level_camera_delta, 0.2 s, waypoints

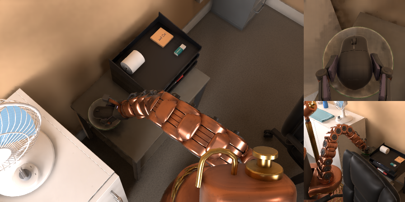R -158 1210 495, -65 74 16, 24 0 97, 61. Camera 1752, 2 91 42, 100 -3 0

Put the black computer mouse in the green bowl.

R500504500501500499490
